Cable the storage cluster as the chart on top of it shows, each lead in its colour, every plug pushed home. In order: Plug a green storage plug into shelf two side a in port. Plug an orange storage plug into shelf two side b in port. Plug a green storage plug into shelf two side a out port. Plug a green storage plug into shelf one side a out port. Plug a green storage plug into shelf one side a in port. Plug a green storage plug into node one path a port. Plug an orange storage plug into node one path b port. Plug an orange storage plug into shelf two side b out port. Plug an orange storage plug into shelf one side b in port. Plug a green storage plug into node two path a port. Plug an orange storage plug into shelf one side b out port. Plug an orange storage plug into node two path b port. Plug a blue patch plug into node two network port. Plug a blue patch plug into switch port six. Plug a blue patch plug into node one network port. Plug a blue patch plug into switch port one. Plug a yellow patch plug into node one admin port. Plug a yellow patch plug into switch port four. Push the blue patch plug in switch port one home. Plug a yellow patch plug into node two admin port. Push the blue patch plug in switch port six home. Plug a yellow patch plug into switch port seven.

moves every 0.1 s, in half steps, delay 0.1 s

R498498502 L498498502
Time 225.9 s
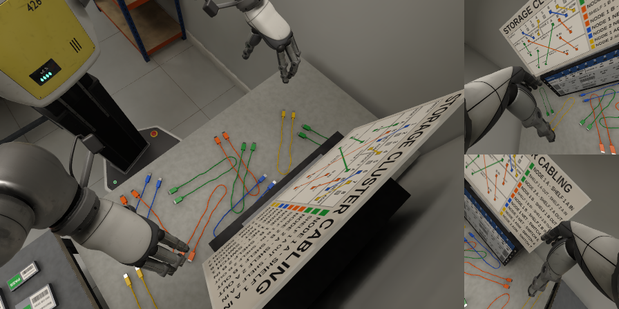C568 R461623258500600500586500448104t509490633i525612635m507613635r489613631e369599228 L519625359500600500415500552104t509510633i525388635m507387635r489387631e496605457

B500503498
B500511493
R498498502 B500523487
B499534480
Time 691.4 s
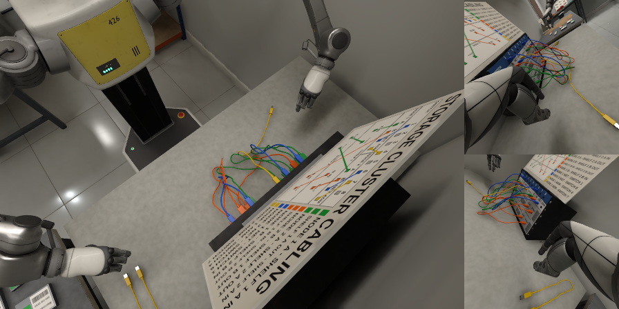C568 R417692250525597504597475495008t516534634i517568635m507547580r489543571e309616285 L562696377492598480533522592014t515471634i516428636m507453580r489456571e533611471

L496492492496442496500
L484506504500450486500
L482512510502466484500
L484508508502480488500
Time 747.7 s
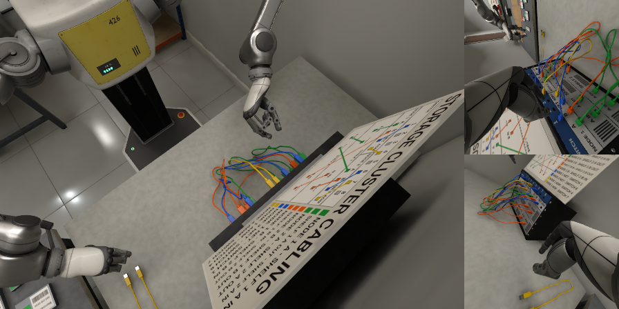C568 R417691250525597504597475496014t515529634i516572635m507547580r489543571e307619286 L528662334561552440575488565008t516467635i517432635m507453580r489457571e536610459

L546528481484502510500
L543524461
R498498500 L539520457498500502500
L532514466
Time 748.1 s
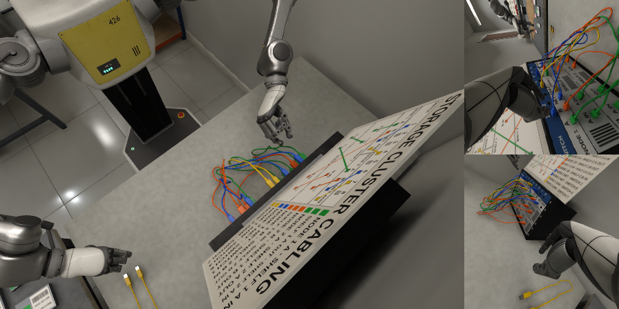C568 R417692249525597504597475496014t515529634i516572635m507547580r489543571e308619286 L538668327556550434576500565008t516467635i517432635m507453580r489457571e538624461

L522510478
L512502490
hold
hold
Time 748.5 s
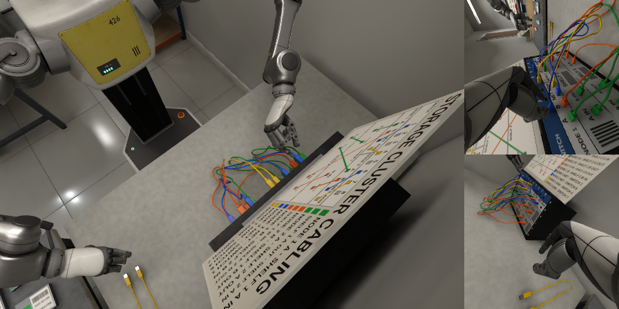C568 R417691249525597504597475496014t515529634i516572635m507547580r489543571e307619286 L541670324556550434576500565008t516467635i517432635m507453580r489457571e538625458

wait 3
L498498502
hold
hold
L504502496t500501500
L510508488
L512508486
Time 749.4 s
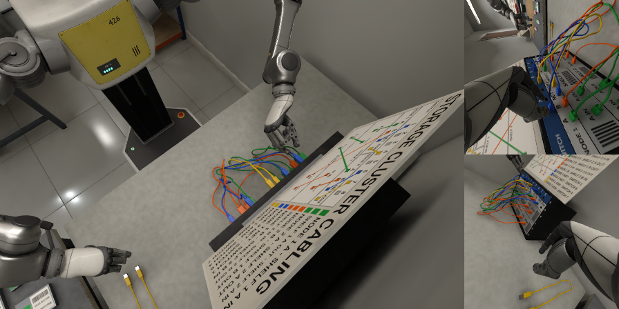C568 R417691249525597504597475496014t515529634i516572635m507547580r489543571e307619286 L541670323556550434576500565008t516467635i517432635m507453580r489457571e538626457

L512508486
L512508488498500498500
L512508488
L512508488
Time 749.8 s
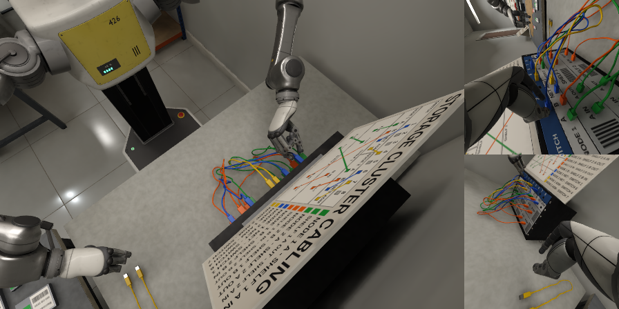C568 R417692249525597504597475496014t515529634i516572635m507547580r489543571e307619286 L544672319556550434576500565009t516468635i517432635m507453580r489457571e539628454

L512506488
hold
L500500500
hold
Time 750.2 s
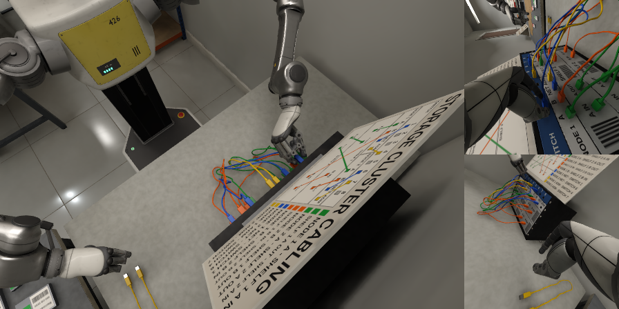C568 R417692249525597504597475496014t515529634i516572635m507547580r489543571e307619286 L547674317556549434576500565009t516468635i517432635m507453580r489457571e539629451

hold
Lt501497500
Lt501494500i500503501
hold
Lt501495500i500505500
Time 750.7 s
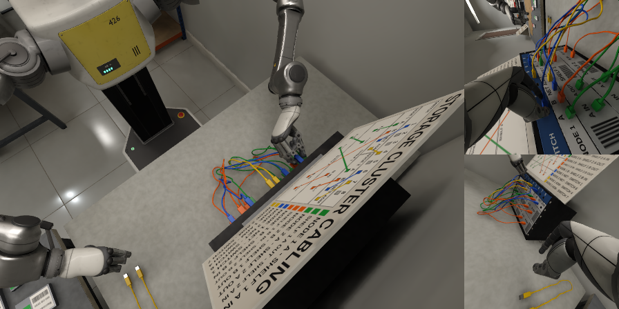C568 R417691249525597504597475496014t515529634i516572635m507547580r489543571e307619286 L546674317556549434576500565006t516465635i517432635m507453580r489457571e539630451

Lt500499500i501507500
Lt500499499i500504499
Lt501486495i502514495m500500498r500499498
Lt503472489i505525488m500500496r500500497
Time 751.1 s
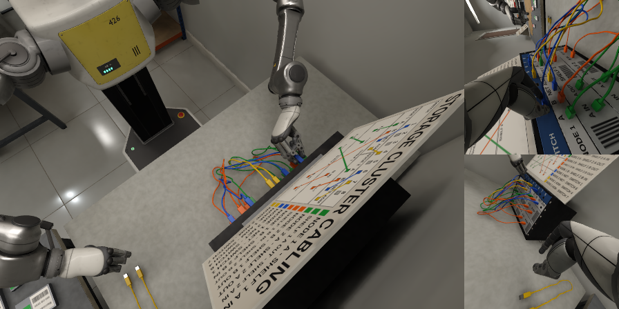C568 R417691249525597504597475496014t515529634i516572635m507547580r489543571e307619286 L546674317556549434576500565003t516464635i517436637m507453580r489457571e539630451

Lt505464483i507533482
Lt504465483m500500497r500500497
Lt504465483i507532483m500500497r500500497
Lt504466484m500500497r500500497
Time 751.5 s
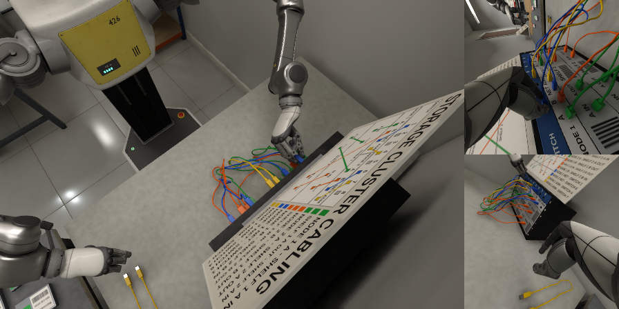C568 R417692249525597504597475496014t515529634i516572635m507547580r489543571e307619286 L547674317556549434576500565000t517461634i517438635m507453576r489457568e539630451

Lt504466484m500500497r500499497
Lt504466484m500500497r500499497
L502498500t504466484m500500497r500499497
L506498496t504466484m500500497r500499497
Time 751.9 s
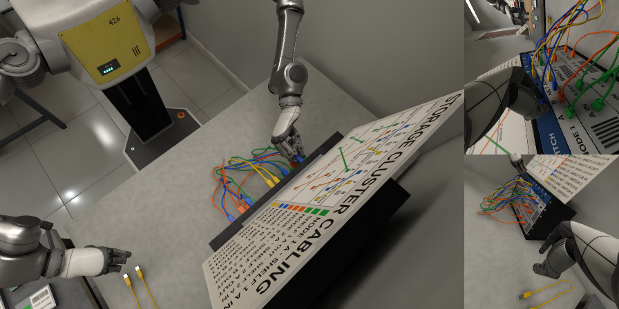C568 R417691249525597504597475496014t515529634i516572635m507547580r489543571e307619286 L546674317556549434576500565000t517461634i517438635m507452573r489456564e539630451

L508498494t504466484m500500497
L510498490t504466484m500500497r500499498
Lt504466484m500499497r500499499
Lt504466484
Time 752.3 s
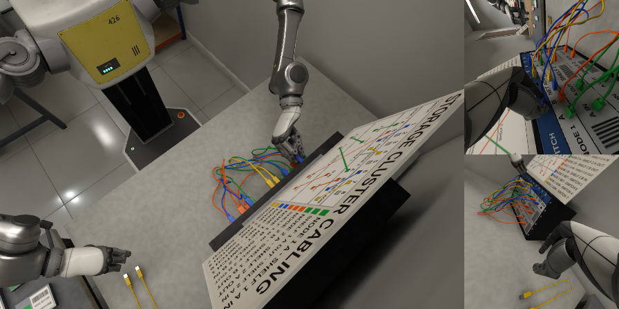C568 R417691250525597504597475496014t515529634i516572635m507547580r489543571e308619286 L547674316556550434576500565000t517461634i517438635m507452569r489455561e539629450

Lt504466484r500499499
Lt504466484
L508498494t504466484
L504498500t504466484
L498498504t504466484
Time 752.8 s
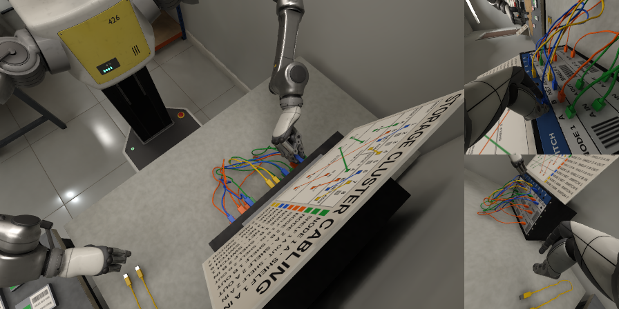C568 R417691250525597504597475496014t515529634i516572635m507547580r489543571e308620286 L547674316556550434576500565000t517461634i517438635m507451567r489453560e539629450

L498498504t504466484
Lt504466484
Lt504466484
Lt504466484
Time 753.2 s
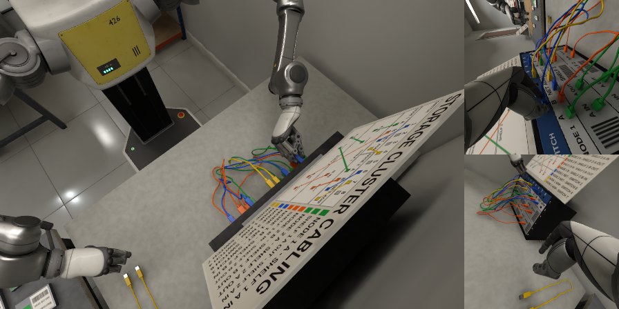C568 R417692249525597504597475495014t515529634i516572635m507547580r489543571e307619286 L547674316556549434576500565000t517461634i517438635m507451567r489453560e539629451

Lt503474489i505525489
Lt501491497i502509497
Lt500501500i500499500
hold
Lt500501500
Li500500499
Lt500502500i500498500
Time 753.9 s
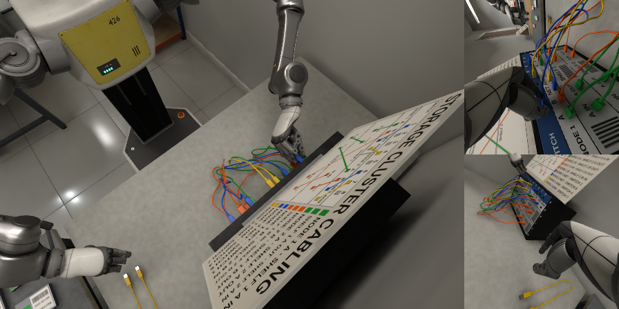C568 R417691249525597504597475496014t515529634i516572635m507547580r489543571e307619286 L547674317556549434576500565004t516464634i517435635m507451567r489453560e539629451

Lt499504500i499497500
Li499497500
Li500499500m500502503r500501503
L496496506m500501505r500503506
L486490518t500499500m500501509r500502508
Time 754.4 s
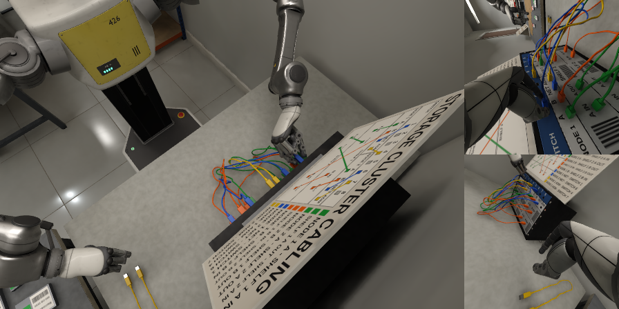C568 R417691249525597504597475496014t515529634i516572635m507547580r489543571e307619286 L547674317556549434576500565009t516467634i517432635m507452569r489454561e539629451

L474482530r500502507
L465476545m500500504r500501505
L461476549m499500502r500500503
L469484540i499500500m499500502
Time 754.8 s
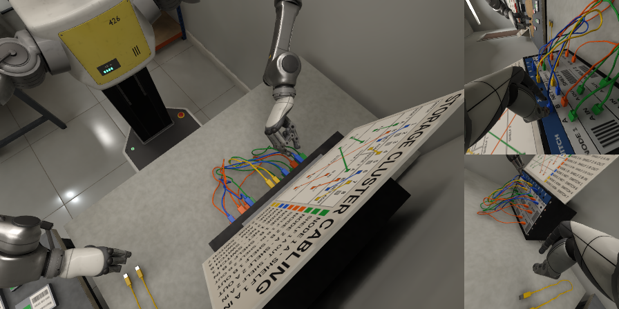C568 R417691249525597504597475496014t515529634i516572635m507547580r489543571e307619286 L541670324556549434576500565008t516467634i517432635m507453576r489457570e539627457

L476494528r500500501
L478502526m500500502
L474504532m500500502
L457504553m500500502
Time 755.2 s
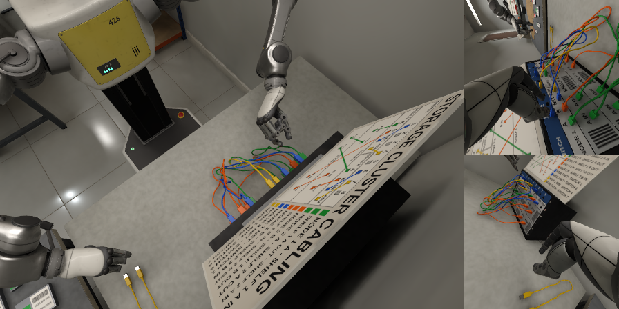C568 R417692249525597504597475496014t515529634i516572635m507547580r489543571e307619286 L535669330556549434576500565008t516466634i516432636m507453578r489457571e537626463

L441508573
L427510589
L421512595
L423512591e473494564
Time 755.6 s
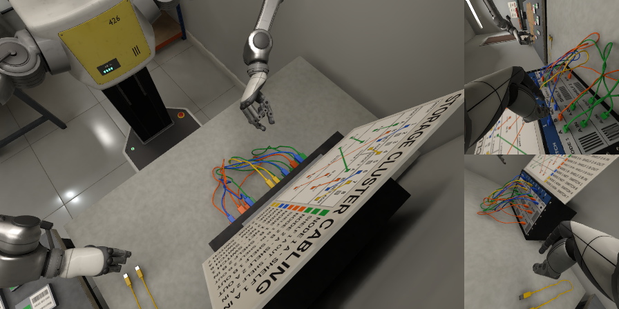C568 R417691249525597504597475496014t515529634i516572635m507547580r489543571e307619286 L522671346557549434576500565008t516466634i516432636m507453580r489457571e534628476

L433512581
L449508559
L467506538e490470518
L484504520e496468500
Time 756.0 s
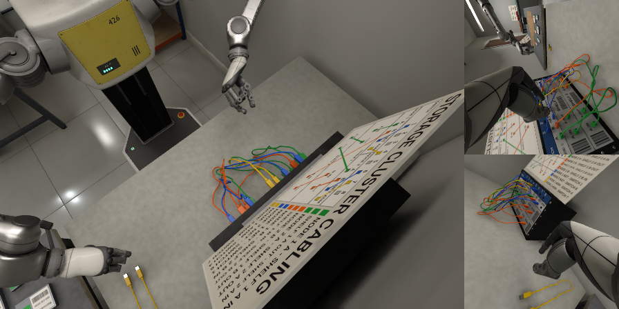C568 R417691250525597504597475496014t515529634i516572635m507547580r489543571e308620286 L509673361557549434576500565008t516466634i516432636m507453580r489457571e529627489

hold
hold
hold
hold
hold
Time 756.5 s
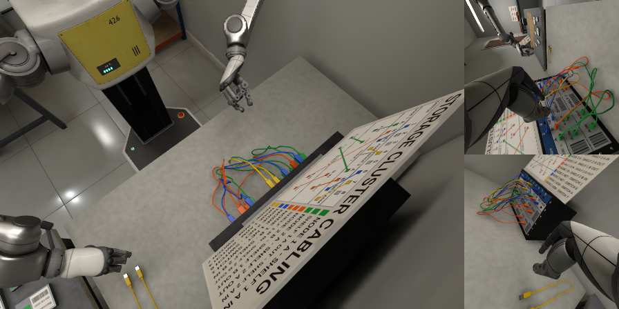C568 R417691249525597504597475496014t515529634i516572635m507547580r489543571e308619286 L508673363556549434576500565008t516466634i516432636m507453580r489457571e528623490

L500498502
L506496498500498500500
L520492490498494502500
L534488482496488504500e508520492
L548484477496482504500e508534488
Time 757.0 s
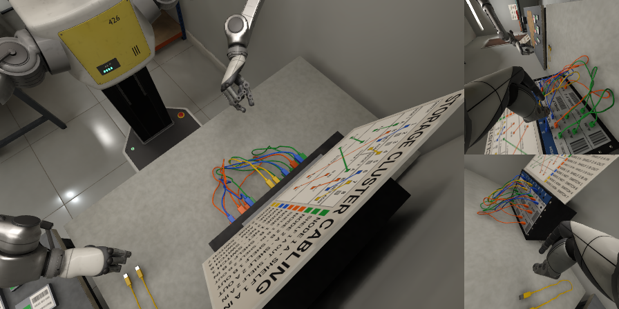C568 R417691249525597504597475496014t515529634i516572635m507547580r489543571e308619286 L510673362557549435575501566008t516466634i516432636m507453580r489457571e528623489

L558482475496476506500e510542484
L570480473496472510500e512544482
L580484479496466514500e512552480
L588488487498464518500e506562486
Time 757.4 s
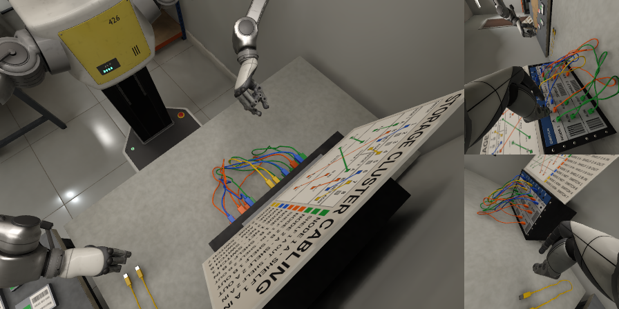C568 R417691249525597504597475496014t515529634i516572635m507547580r489543571e308619286 L523669356564552443563506577008t516466634i516432636m507453580r489457571e530630486

L590496499502462524500e502572486
L588504513506462528500e498578490
L580516527508464534500e494580492
L571526541511468540500e488582496
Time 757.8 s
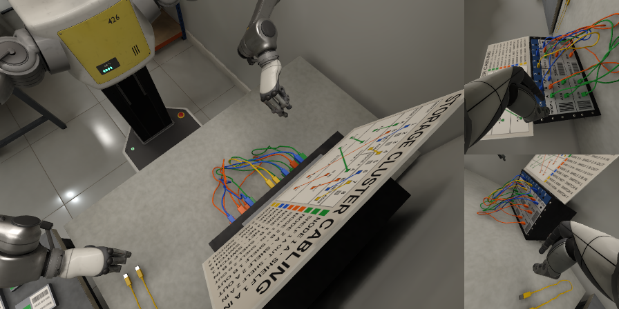C568 R417691249525597504597475496014t515529634i516572635m507547580r489543571e308619286 L542669356567564463538514591008t516466634i516432636m507453580r489457571e531643484

L555534553513474544500e482582500
L539538561511482548500e476582504
L523538568509488550500e472578508
L509534572507494550500e468574510
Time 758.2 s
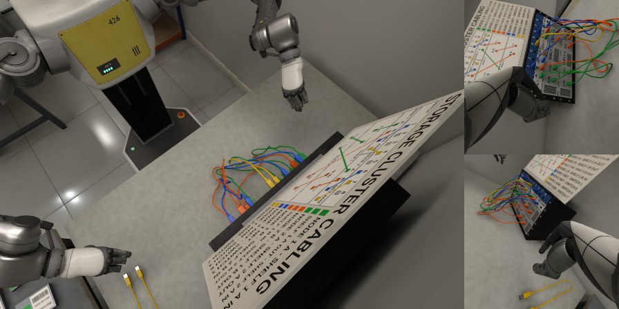C568 R417691249525597504597475496014t515529634i516572635m507547580r489543571e307619286 L554677367547586479516515598008t516466634i516432636m507453580r489457571e527660485

L495528572505500546500e468562512
L487522568501504542500e468554514
L483514564497506538500e468548514
L483508558494506532500e470540512
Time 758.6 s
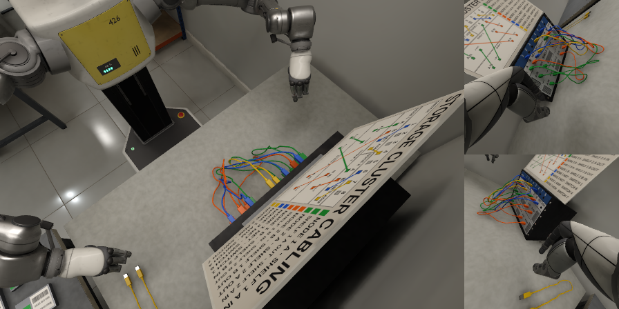C568 R417691249525597504597475496014t515529634i516572635m507547580r489543571e307620286 L553684381515597482510517598008t516466634i516432636m507453580r489457571e519673489

L483504550494508526500e476530510
L485502540496508520500e482522508
L488500526496504512500e490512504
L494498514498502506500e496506500
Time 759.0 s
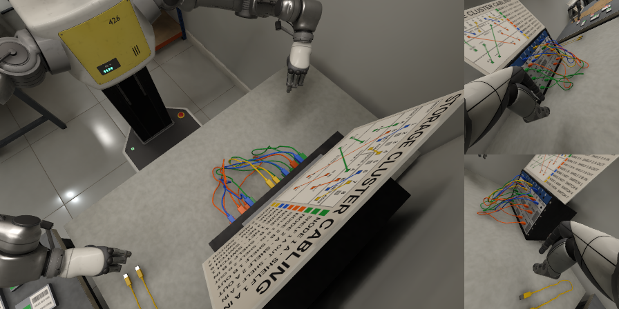C568 R417691250525597504597475496014t515529634i516572635m507547580r489543571e308620286 L548686392495597477512524596008t516466634i516432636m507453580r489457571e513681493

hold
hold
hold
R500512494498494504500 L510502488t500503500i500497500
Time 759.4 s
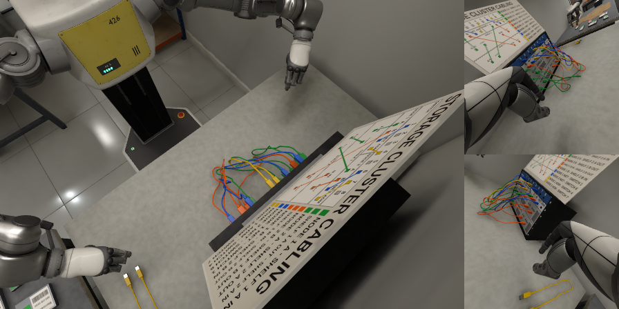C568 R417691249525597504597475496014t515529634i516572635m507547580r489543571e308620286 L548686393492597476512525596008t516466634i516432636m507453580r489457571e512682493

R502526484494484506500 L522508474t499504500i500496500
R506544470490474510500 L537514455
R507560460486466514500e562548467 L547518443
R509572454482458516500e574554467 L549518439t500501500
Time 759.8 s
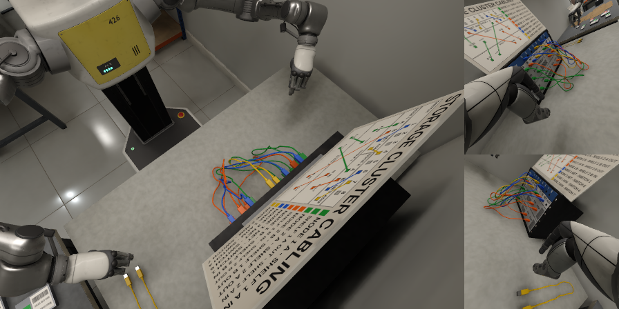C568 R418697246520598502598480507014t515529634i516572635m507547580r489543571e312625283 L552687388492597476512525596013t515470634i517429636m507453580r489457571e516681487

R509576452480454516500e582564471 L547516443500498498500
R507572456480456514500e580562477 L537512457
R505562462480462510500e570546485 L524508474
R502542474484472506500 L510502488
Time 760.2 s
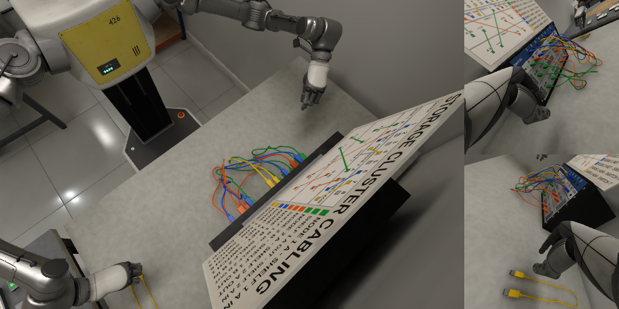C568 R420715234509599493590495544014t515529634i516572635m507547580r489543571e331639276 L563692375492597477511524596014t515471634i517429636m507453580r489457571e522681473

R500526484490482504500
R500514494494492502500
R500502498
hold
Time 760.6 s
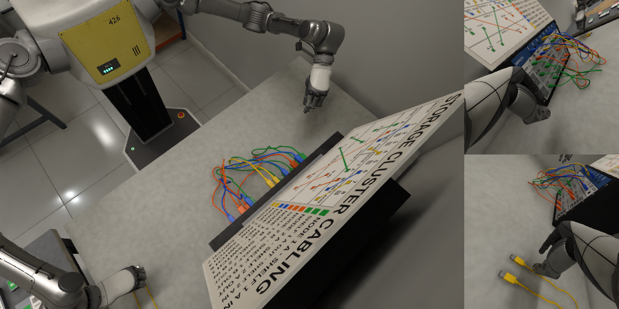C568 R420721230508599487584500554014t515529634i516572635m507547580r489543571e335642275 L564692374492597476511525596014t515471634i517429636m507453580r489457571e522681473

hold
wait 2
R498498500
hold
hold
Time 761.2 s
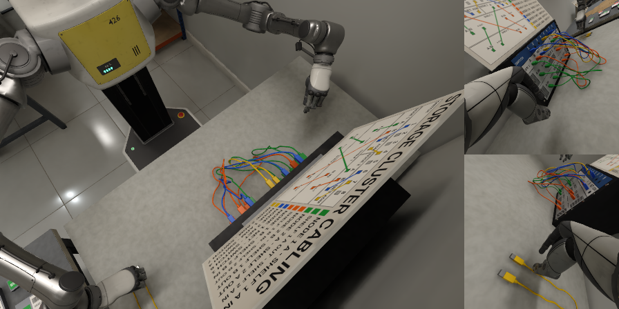C568 R420721230508599487584500554014t515529634i516572635m507547580r489543571e335642275 L564692374492597476511525596014t515471634i517429636m507453580r489457571e522681473

R498498502
hold
R496500502
R492516506500498500500
R488536512
R484552516500496500500
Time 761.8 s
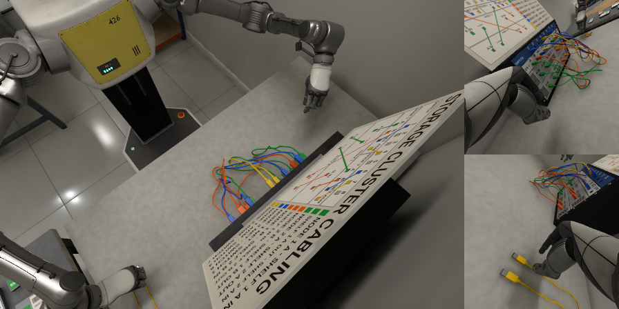C568 R419723231508599487584500554014t515529634i516572635m507547580r489543571e335643276 L564692374492597476511525596014t515471634i517429636m507453580r489457571e522681473

R482558518
R488550512
R494536506
R498518504
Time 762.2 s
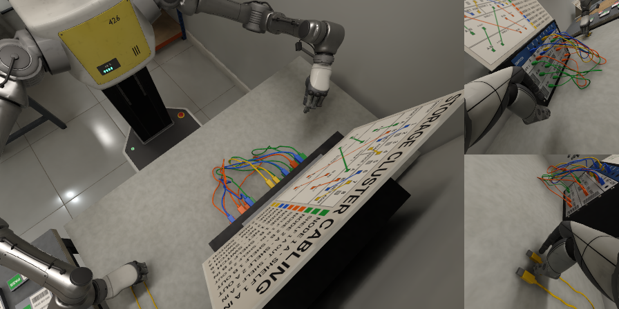C568 R416735233508599488583500556014t515529634i516572635m507547580r489543571e334649277 L564692374492597476511525596014t515471634i517429636m507453580r489457571e522681473

hold
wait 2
Rt501504500i500498500
Rt501505500i500496500
hold
